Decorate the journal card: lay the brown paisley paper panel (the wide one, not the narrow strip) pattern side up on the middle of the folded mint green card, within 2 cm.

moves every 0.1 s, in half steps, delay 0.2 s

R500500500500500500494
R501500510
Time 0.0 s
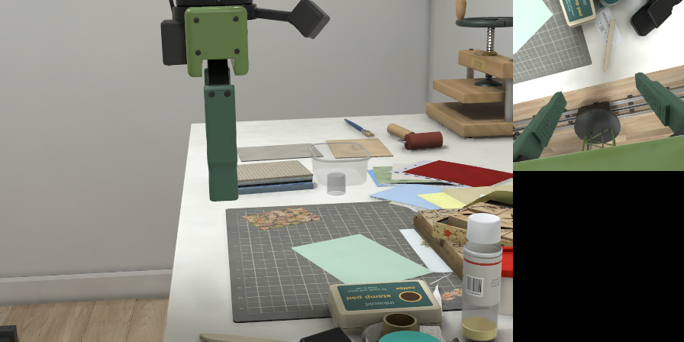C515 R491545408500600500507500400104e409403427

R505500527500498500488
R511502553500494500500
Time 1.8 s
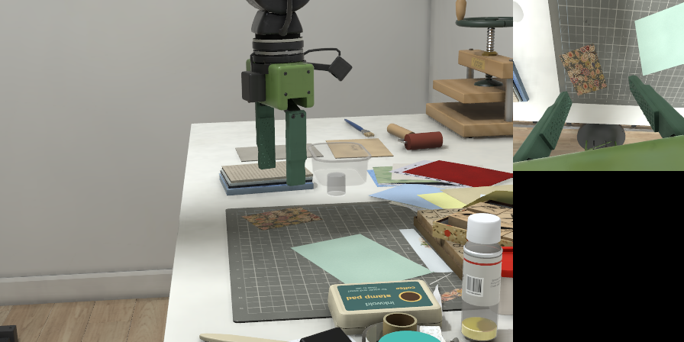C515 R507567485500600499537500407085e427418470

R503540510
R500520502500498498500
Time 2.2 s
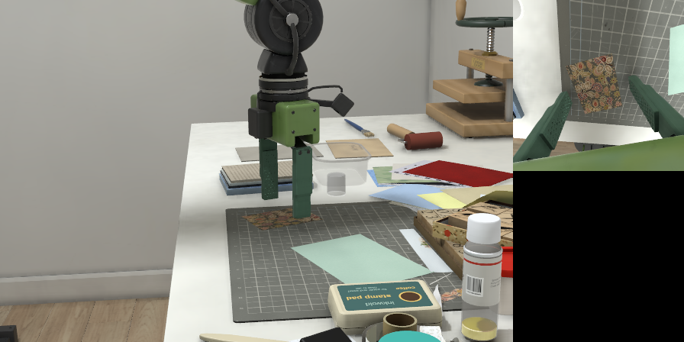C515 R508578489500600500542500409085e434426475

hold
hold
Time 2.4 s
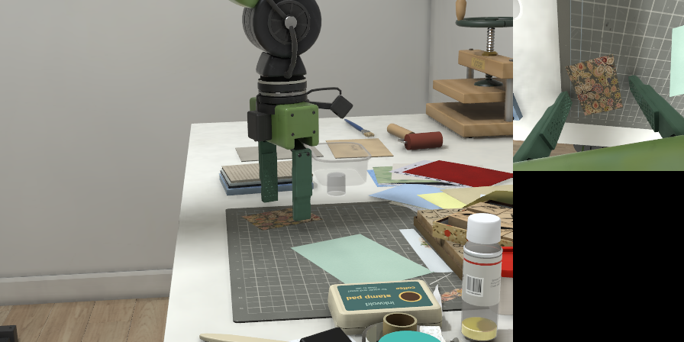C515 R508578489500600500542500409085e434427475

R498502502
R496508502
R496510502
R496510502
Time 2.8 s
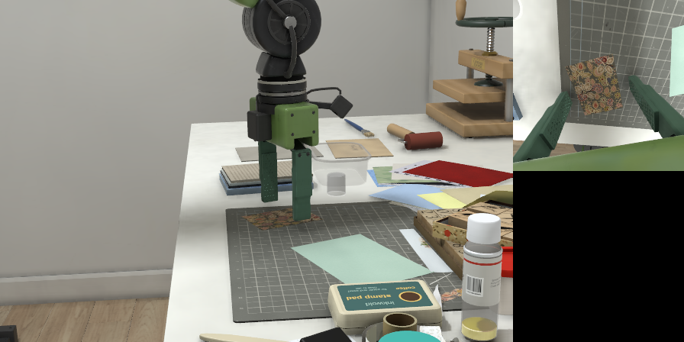C515 R507578489500600500542500409085e434427475

R496510502
R498512500
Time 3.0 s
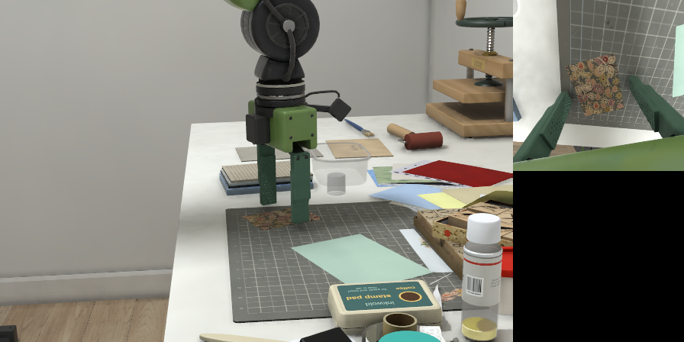C515 R507580489500600500542500409085e435427475

R500512500
R500512500
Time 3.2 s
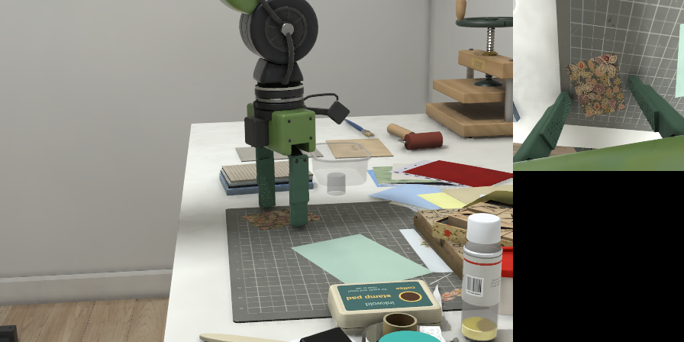C515 R507581489500600500542500409085e435428476

R500500500
hold
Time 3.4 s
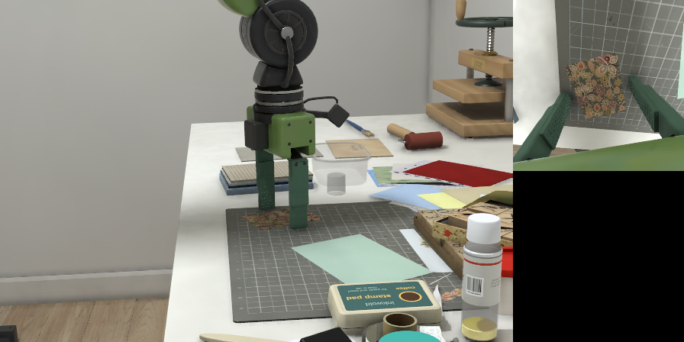C515 R506581489500600500542500409084e435428476

hold
hold
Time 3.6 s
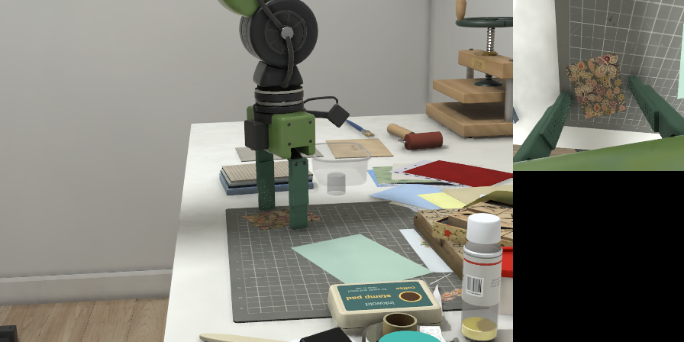C515 R507581489500600500542500409085e435428476

hold
hold
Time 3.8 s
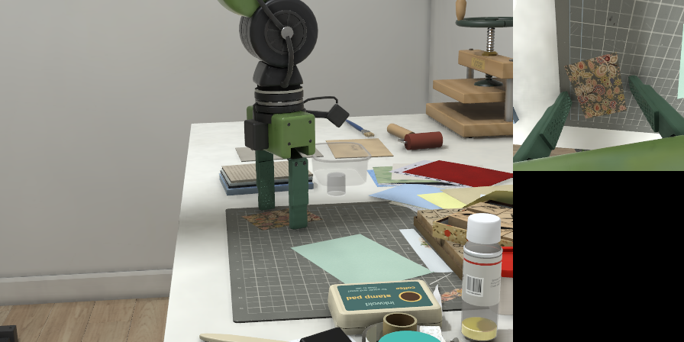C515 R506581489500600500542500409085e435428476

R500504500500500500496
R500508498500500500486
R502510498
R502508500500500500489
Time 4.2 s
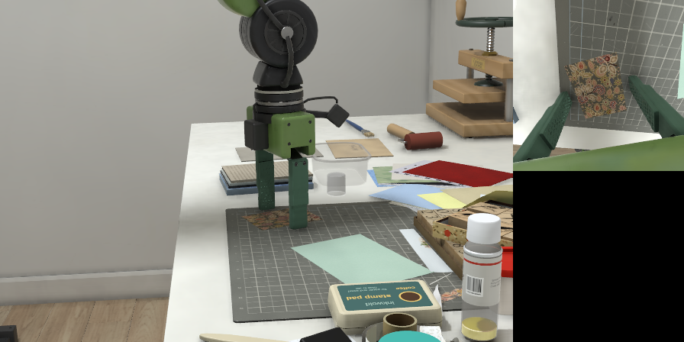C515 R506581489500600500542500409083e435428476

R502508500
R500506500
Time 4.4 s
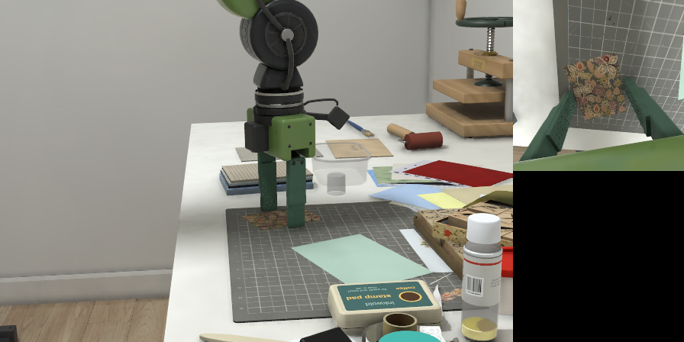C515 R506582489500600500542500409071e436428476

hold
hold
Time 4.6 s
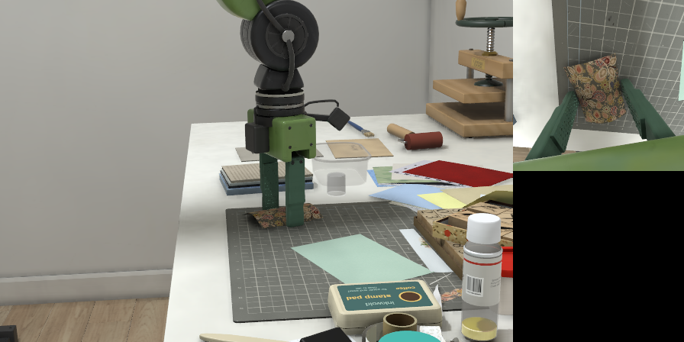C515 R507582489500600500542500409062e436429475

R500496502
R500484502
R500466500
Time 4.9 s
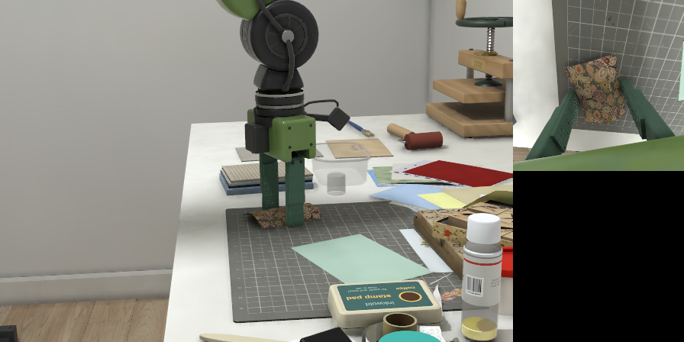C515 R507582489500600500542500409062e436429475

R500460500
R500474500
